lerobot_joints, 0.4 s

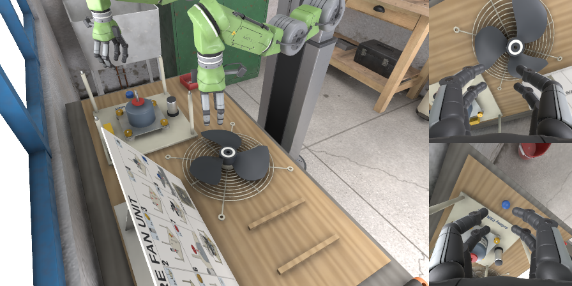R joints 2 30 52 22 131 130 -78, 644 -223 170, 0 -4 -100, -87 -49 1, 40, tips 18 -28 147, 18 28 147, -18 28 147, -18 -28 146. L joints 4 -1 68 50 106 161 -16, 535 237 173, -1 3 -100, 50 87 2, 51, tips 18 34 147, 18 -34 147, -18 -34 147, -18 34 147. Torso joints 753. Base. Camera 880 723 630, -43 -58 -69, -81 59 1
{"right_j1.pos": 1.8, "right_j2.pos": 29.9, "right_j3.pos": 52.2, "right_j4.pos": 21.7, "right_j5.pos": 131.2, "right_j6.pos": 129.7, "right_j7.pos": -78.1, "right_grip.pos": 32, "right_thumb_x.pos": 18.4, "right_thumb_y.pos": -28.0, "right_thumb_z.pos": 146.6, "right_index_x.pos": 18.4, "right_index_y.pos": 28.1, "right_index_z.pos": 147.0, "right_middle_x.pos": -18.4, "right_middle_y.pos": 27.9, "right_middle_z.pos": 146.8, "right_ring_x.pos": -18.4, "right_ring_y.pos": -27.6, "right_ring_z.pos": 146.5, "left_j1.pos": 3.9, "left_j2.pos": -0.5, "left_j3.pos": 67.7, "left_j4.pos": 50.0, "left_j5.pos": 105.9, "left_j6.pos": 161.5, "left_j7.pos": -16.5, "left_grip.pos": 41, "left_thumb_x.pos": 18.5, "left_thumb_y.pos": 33.8, "left_thumb_z.pos": 146.9, "left_index_x.pos": 18.4, "left_index_y.pos": -33.7, "left_index_z.pos": 146.9, "left_middle_x.pos": -18.4, "left_middle_y.pos": -33.6, "left_middle_z.pos": 147.1, "left_ring_x.pos": -18.4, "left_ring_y.pos": 33.7, "left_ring_z.pos": 146.8, "t1.pos": 753.0, "forward.pos": 0.0, "left.pos": 0.0, "turn_left.pos": 0.0}

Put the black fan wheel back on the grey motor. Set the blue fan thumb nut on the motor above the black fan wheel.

{"right_j1.pos": 3.4, "right_j2.pos": 25.3, "right_j3.pos": 50.5, "right_j4.pos": 16.5, "right_j5.pos": 142.9, "right_j6.pos": 112.5, "right_j7.pos": -76.0, "right_grip.pos": 32, "right_thumb_x.pos": 18.4, "right_thumb_y.pos": -28.1, "right_thumb_z.pos": 146.5, "right_index_x.pos": 18.4, "right_index_y.pos": 28.2, "right_index_z.pos": 146.9, "right_middle_x.pos": -18.4, "right_middle_y.pos": 28.0, "right_middle_z.pos": 146.7, "right_ring_x.pos": -18.4, "right_ring_y.pos": -27.7, "right_ring_z.pos": 146.4, "left_j1.pos": 12.2, "left_j2.pos": -2.3, "left_j3.pos": 58.0, "left_j4.pos": 55.3, "left_j5.pos": 122.6, "left_j6.pos": 144.6, "left_j7.pos": 4.4, "left_grip.pos": 41, "left_thumb_x.pos": 18.5, "left_thumb_y.pos": 33.9, "left_thumb_z.pos": 146.9, "left_index_x.pos": 18.4, "left_index_y.pos": -33.8, "left_index_z.pos": 146.9, "left_middle_x.pos": -18.4, "left_middle_y.pos": -33.8, "left_middle_z.pos": 147.0, "left_ring_x.pos": -18.4, "left_ring_y.pos": 33.9, "left_ring_z.pos": 146.8, "t1.pos": 753.4, "forward.pos": 0.0, "left.pos": 0.0, "turn_left.pos": 0.0}
